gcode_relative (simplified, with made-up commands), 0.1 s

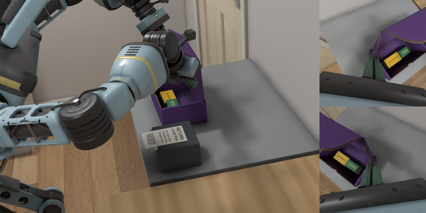R 645 -121 159, 42 41 -81, 73 -69 3, 3. L 632 149 161, 46 -37 -81, -66 -75 -2, 3. Base. Camera 423 -1382 854, 8 86 -51, 98 -16 -11

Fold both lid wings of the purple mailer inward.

T1 G91 G1 X-2.2 Y2.8 Z-0.1 A0.1 B-0.1 C-3.7 S5.0
T2 G91 G1 X-2.6 Y-3.5 Z-0.2 A-0.3 B-0.1 C3.9 S4.3
